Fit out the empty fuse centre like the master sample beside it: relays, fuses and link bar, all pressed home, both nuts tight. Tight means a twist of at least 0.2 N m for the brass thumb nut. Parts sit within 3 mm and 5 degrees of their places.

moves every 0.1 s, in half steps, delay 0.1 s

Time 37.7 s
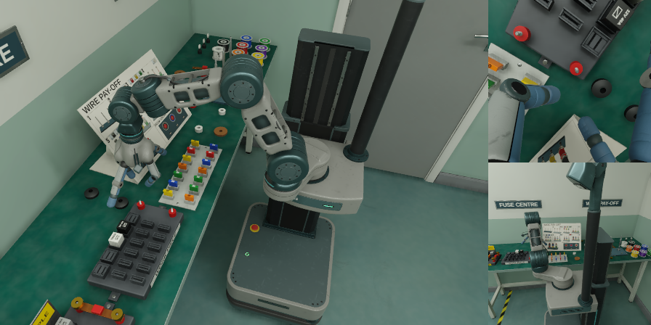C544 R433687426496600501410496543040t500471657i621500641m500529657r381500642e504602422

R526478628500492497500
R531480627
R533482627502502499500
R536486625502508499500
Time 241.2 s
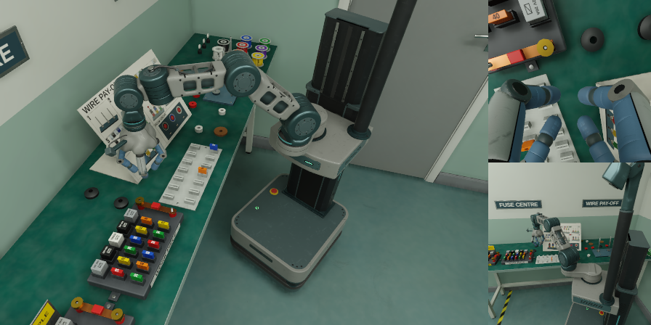C544 R433686436499600500468499595038t500471658i528500657m500528657r472500658e502616454

R511464622501426502500
R514468622500440500500
R518474624502454499500
R522480626503470500500
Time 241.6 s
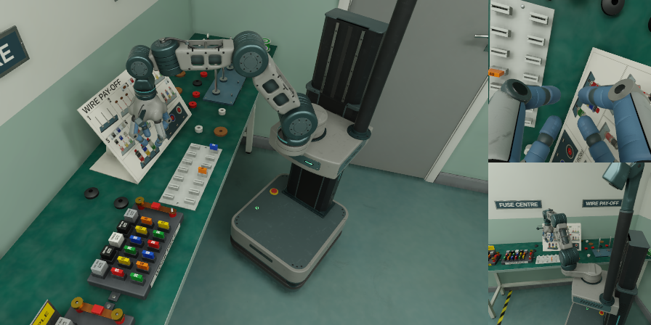C544 R436679462498600500427499569038t500471658i528500657m500528657r472500658e508608465

R525484626503482500500
R526488625
R528490624502496499500
R528490624500496500500
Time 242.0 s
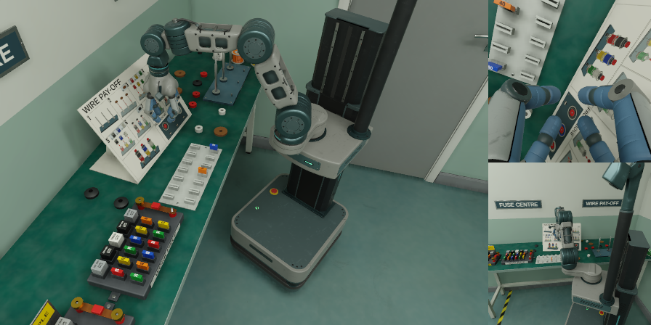C544 R441676488497600500420498559038t500471658i528500657m500528657r472500658e513603475

R528488624501496502500
R528490624503496500500
R525490624502496499500
R521490625500496500500e487508551
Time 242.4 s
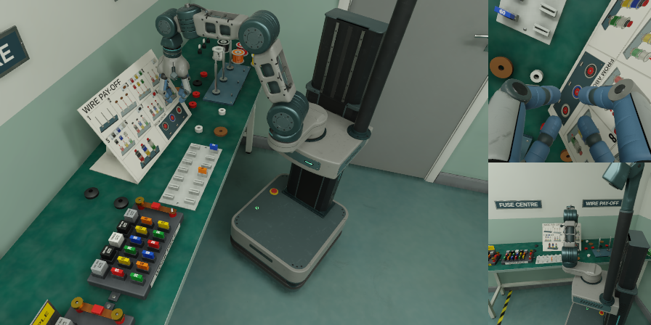C544 R447673514496600501418497557038t500471658i528500657m500528657r472500658e515601484

R512492626501494502500
R502494624501492502500
R489496627501490502500
R475498625501488502500
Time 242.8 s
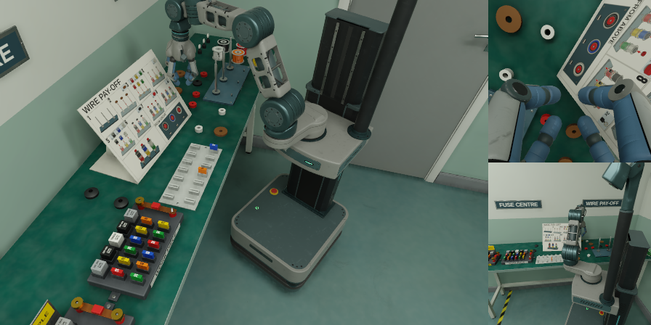C544 R449672541496600501415496552038t500471658i528500657m500528657r472500658e511603496

R464498621501486502500
R456502618501484502500
R452506619500482503500
R441516609501470504500
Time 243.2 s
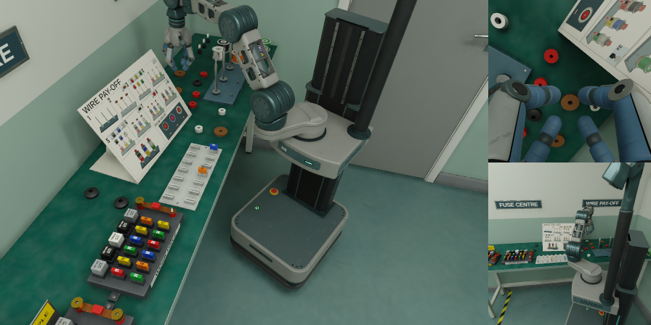C544 R441672566495600500410496543038t500471658i528500657m500528657r472500658e500609516

R432530591501456504500
R422552537498436504500
R419570486498422504500e449562549
R424576451499418506500
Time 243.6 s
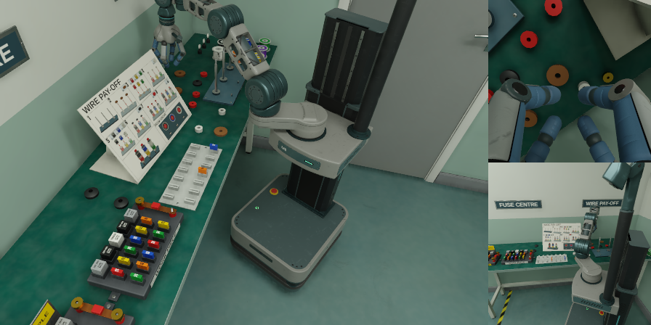C544 R427679581494600498400494507038t500471658i528500657m500528657r472500658e490617541

R433574436500424503500
R447560447500440503500
R459546459500454503500
R477524475500474503500
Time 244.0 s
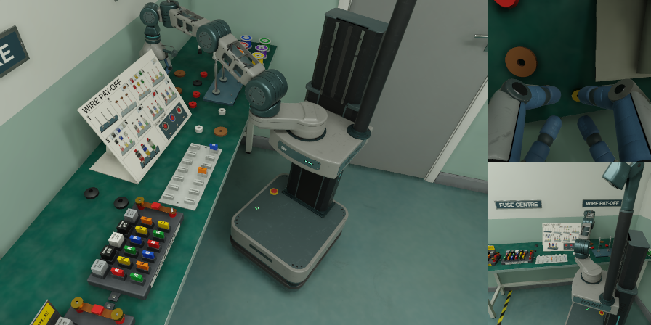C544 R414694570495600495409493459038t500471658i528500657m500528657r472500658e480631542

hold
hold
R501498502500500500500
R500500500
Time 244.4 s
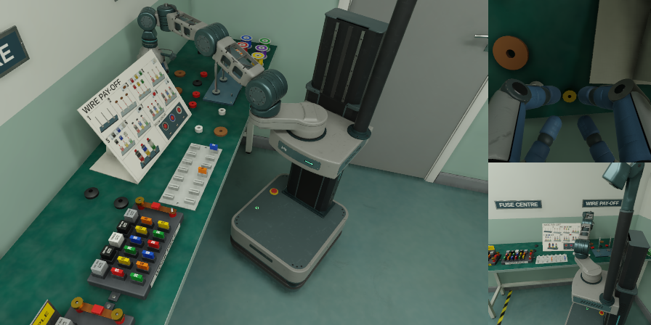C544 R413696568494600494413492452038t500471658i528500657m500528657r472500658e478634541

hold
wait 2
R502502499
hold
hold
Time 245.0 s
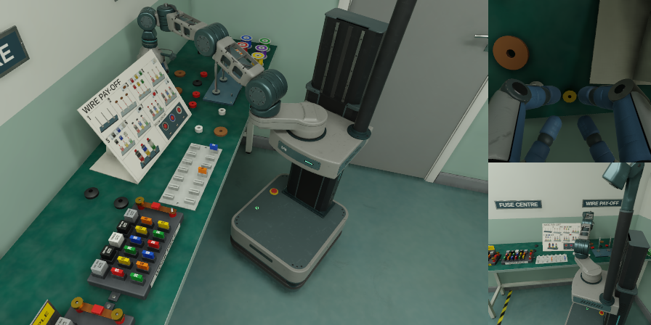C544 R413696568494600494413492452038t500471658i528500657m500528657r472500658e478634541

hold
R487524500
R476550499
R473566499
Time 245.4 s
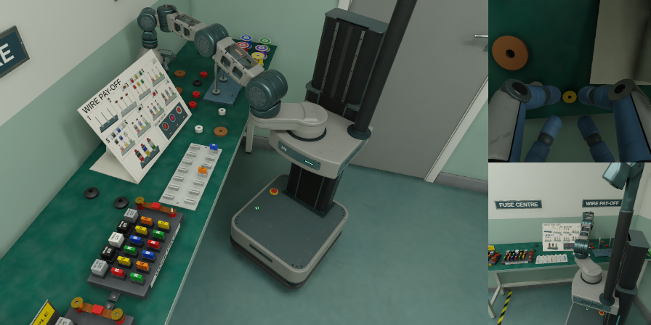C544 R412697568494600494413492452038t500471658i528500657m500528657r472500658e477635541

R480562501
R488550502
R494536499t500505500i496500500m500496500r505500500
R497522500
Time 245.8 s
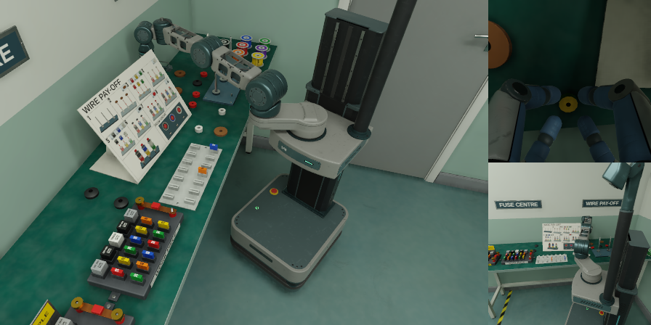C544 R408710568495600494413492452038t500471658i528500657m500528657r472500658e474647541

R500510500t500505500m500496500r505500500
Rt500505500i496500500m500496500r505500500
R499500498t500505500i496500500m500496500r505500500
Rt500505500m500496500r505500500
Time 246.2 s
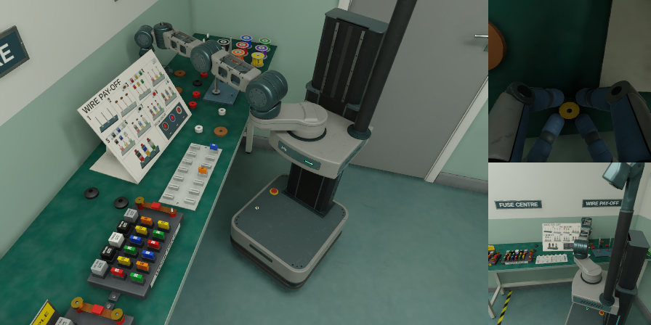C544 R408713568495600494413492452028t500477658i524500657m500524657r477500658e473650541

R500502500t500500499i496500501m500496501r503500500
Rt500501499i501500500m500499500r502500499
R503494500t500507497i491500496m500490495r511500495
R513462503500492500500t500514494i482500490m500482490r520500490
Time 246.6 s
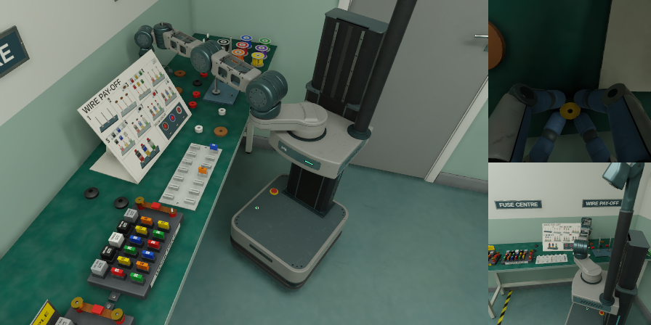C544 R407713568494600494413492452023t500479657i521500658m500521658r479500658e473650540

R528426506500480500500t500518491i475500486m500475485r526500485
R560408513500462500500
R585410516499446498500i477500487
R601412516499436498500t500516492
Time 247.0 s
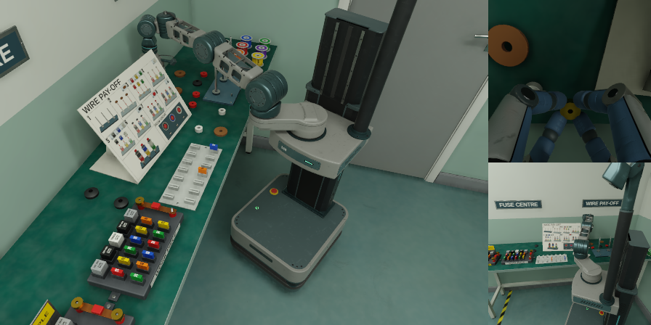C544 R414701569495600494421492440019t500482657i520500657m500520657r482500657e477639542

R605414518499434498500
R605416515499432498500
R602420502499428498500
R590432466497420497500e555426466
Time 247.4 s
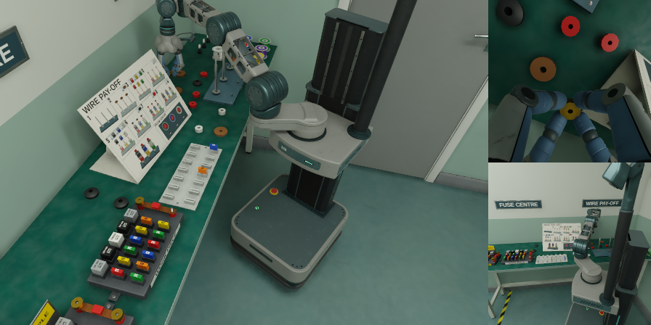C544 R434682572498600493456493410019t500482657i520500657m500520657r482500657e490622544

R572450424497416497500e545442425
R541476385499424498500e528470398
R518496370499434498500e518492388
R506508364500440497500e513504389
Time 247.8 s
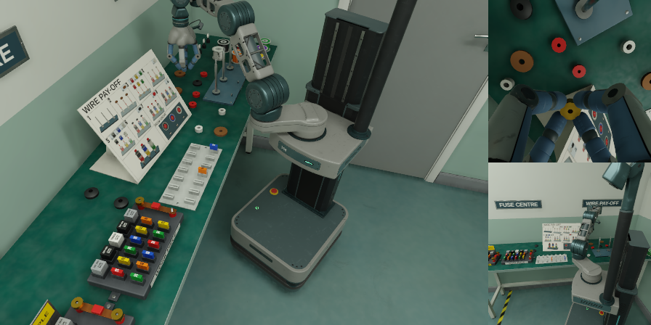C544 R449672559502600493510493401019t500482657i520500657m500520657r482500657e499611531

R503510364500444497500e515506395
R502510365500444497500t500513493i480500489m500480489r521500488e519510400
R502508365499444498500t500512495i483500491m500483491r518500490e520510410
R502510365500446500500t500511495i484500492m500484492r517500491e519512415
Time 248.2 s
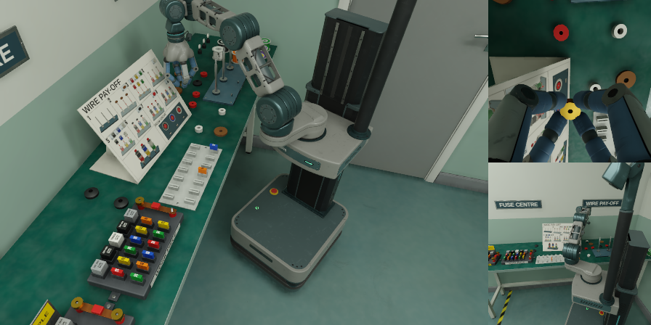C544 R450673531506600495550493414019t500482657i520500657m500520657r482500657e502613508

R501512368500446500500
R503516367500448500500
R504518368499448498500
R506520367499448498500
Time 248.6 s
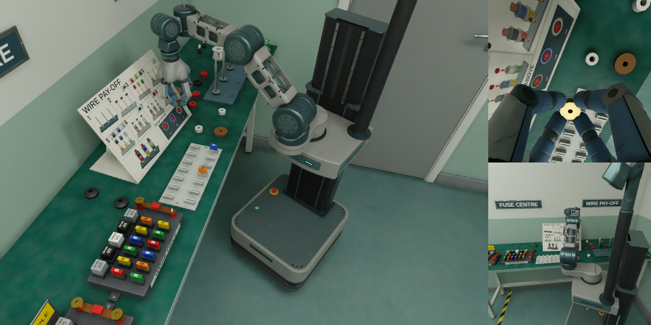C544 R450676503507600498580493440020t500481657i520500657m500520657r481500657e506616492

R505522370500450500500t500512494i482499491m500482491r518499490
R507524368500450500500t500511495i484499492m500483492r517499491
R507524368500450500500
R505522370499450498500r517499491e518524427
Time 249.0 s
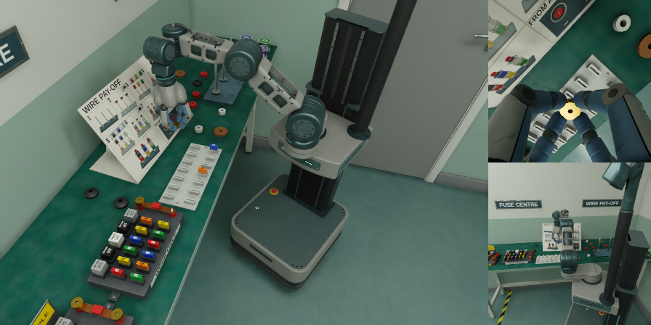C544 R451681475508600501596492473020t500481657i520500657m500520657r481500657e506620479

R505522370497452500500e523524427
R508520367498454501500t500512494i482499491m500482490r518499490
R507522368500458503500t500513493i480499489m500479488r521499488
R508524370500466500500t500511495i484499492m501483491r517499491
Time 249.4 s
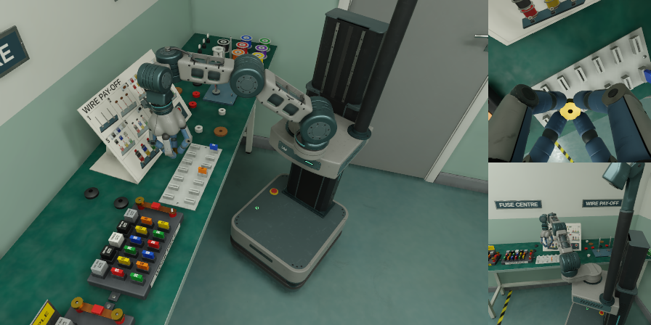C544 R453685448508600503599492508020t500481657i520500657m500520657r481500657e508625464

R513522369498472501500i483499491m501482491r518499490
R512522375498478501500r518499490
R511522386498482501500t500513493i480499489m501480489r521499488
R510526410498488501500t500515492i478499487m501477487r523499486
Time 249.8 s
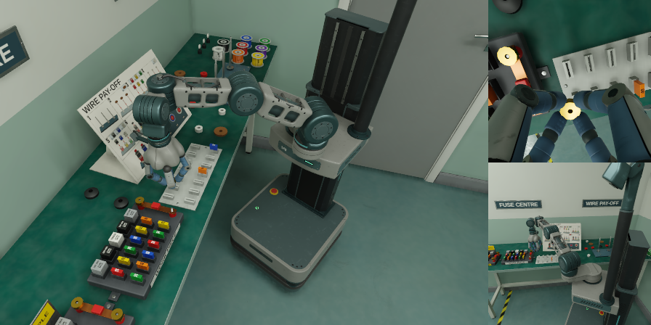C544 R455690421507600505595492530020t500481657i520500657m500520657r481500657e505630449

R506530441498492501500t500516492i477499487r524499486
R503522472i477499487m501476486r524499486
R501512492t500511495i484499491m501483491r517499491
Rt500510495i484499491m501483491r517499491
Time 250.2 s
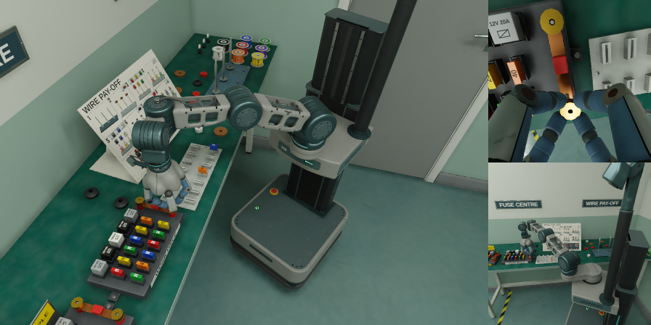C544 R456696407506600505593492536019t500482657i520500656m500520657r482500657e504636442

Ri484499491m501483491r517499491
Ri484499492m501483491r517499491
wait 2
R497504500
R497506500498500501500
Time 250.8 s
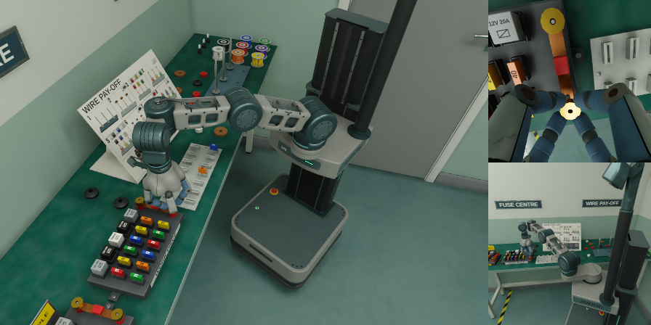C544 R456696407506600505593493536020t500481657i520500656m500520657r481500657e504636442

R498508501
R501508502
R500510500
R500512500
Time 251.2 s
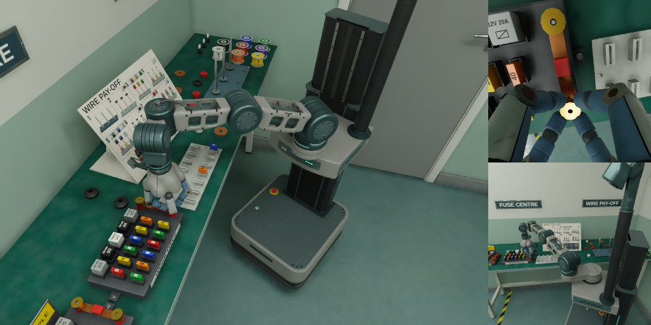C544 R456698407505600504593493536020t500481657i520500656m500520657r481500657e504638442

R500512500
R500512500
R500508500
R500504500i483499492m501483491r517499492
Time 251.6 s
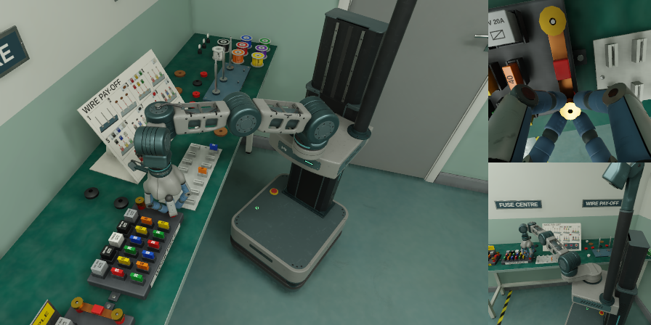C544 R456700407505600504593493536020t500482657i520500656m500520657r481500657e504641442

Rt500512495i481499490m501480489r519499490
Rt500514493i478499488m501478487r522499488
Rt500515492i476499486m501476485r524499486
R500500500i476499486m501476486r524499486
Ri476499487m501476486r524499486
Rt500515493i476499487m501476486r524499486
Ri476499486m501476486r524499486
Rt500509496i485499493m501485493r515499493
R500502500t500502499i497500499m500497499r503500499
Rt500498500i502500500m500502500r498500500
Rt500496500i504500500m500504500r496500500
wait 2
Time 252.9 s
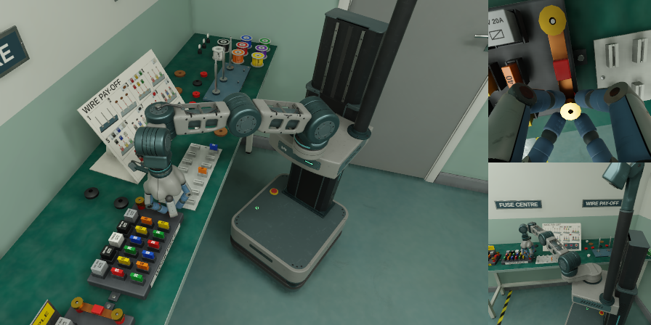C544 R456701407505600504593493536026t500479657i523500657m500523657r479500657e504641442

Rt500498500r497500500
Rt500498500
R500500500498500501500m500501500
R501498502493500508500t500498500i501500500
R503496503490484510500r499500500
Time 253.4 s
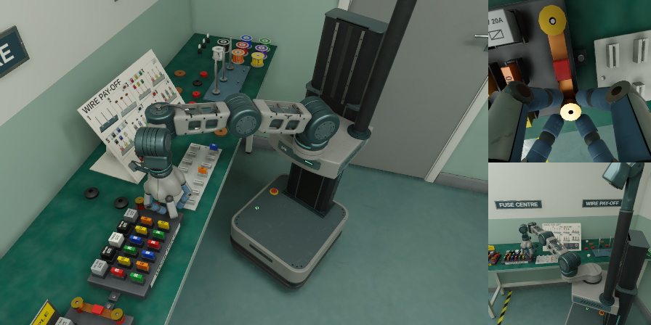C544 R456701407505600503593494536030t500476657i524500657m500525657r475500657e504641442

R504490502493442508500e508508507
R498490501498406501500e501498502
R498494501502392499500e494496499
R500502500500408500500
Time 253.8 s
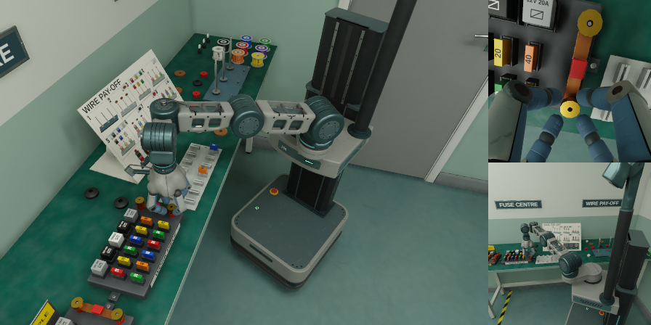C544 R456699407500600500567500574032t500474657i525500657m500525657r475500657e506643443

R500510500500448500500e497510500
R500512500t500504500i497500500m500496500r505500500
R503508500500498500500
Ri497500500m500496500r505500500
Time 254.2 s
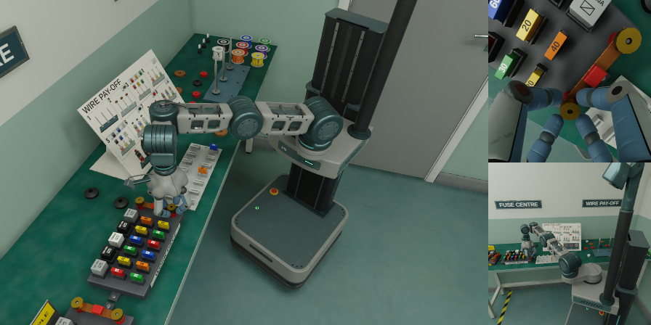C544 R456701407500600500539500592029t500476657i524500657m500524657r477500657e506644443

Rt500504500i496500500m500496500r503500500
Rt500501500i499500500m500499500r501500499
Rt500503498i494500497m500494497r508500496
Rt500507496i488500494m500487493r514500493
Rt500510495i484500492m500483491r518500491
hold
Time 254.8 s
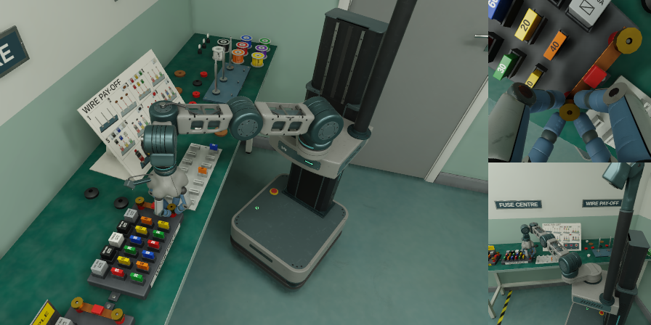C544 R456701407500600500539500592022t500479656i521500656m500520657r480500657e506645443

hold
R499498498500548500500
R499498498500596500500
R499498498500618500500t500509496i485500492m500483492r518500491
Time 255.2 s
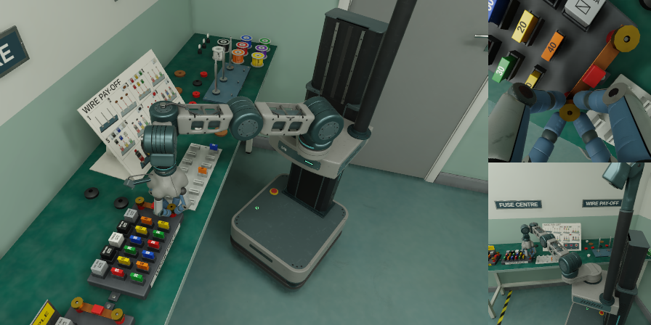C544 R456701407500600500550500587020t500480656i520500656m500520656r481500657e506645443

R499498498500620500500t500511495i482500491m500481490r520500490
R500498500500620500500t500512494i480500489m500478488r522500488
R500498500501620502500t500513493i478500488m500477487r523500487
R500498500501620502500
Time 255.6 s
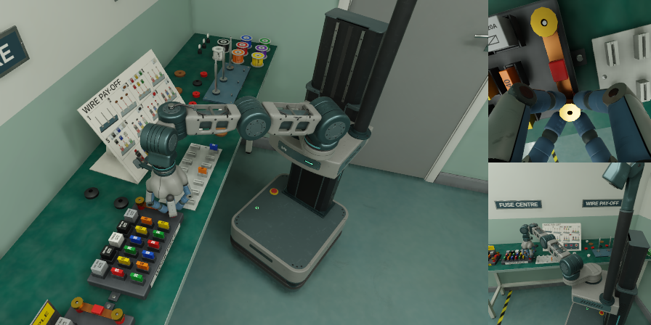C544 R456701407501600500598499519020t500481656i520500656m500519656r481500657e512644442

R500498500501620502500
R500498500501620502500e528504487
R500498500501620502500
R500498500501620502500
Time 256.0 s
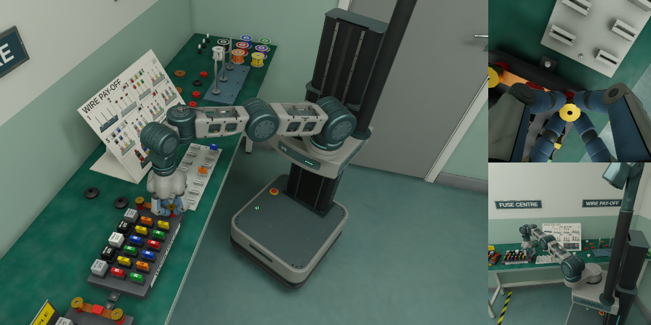C544 R456701407501600500577499436020t500481656i520500656m500519656r481500657e517644441

R500498500500618500500
R500498497500616500500
R499498498500614500500
R499498498500616500500
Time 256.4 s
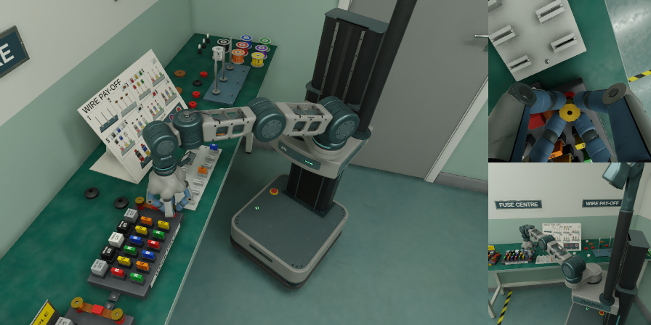C544 R456701407500600500502500400020t500481656i520500656m500519656r481500657e521642438

R500498500500618500500
R500500500500620500500
R500498500500620500500
R500498500500618500500
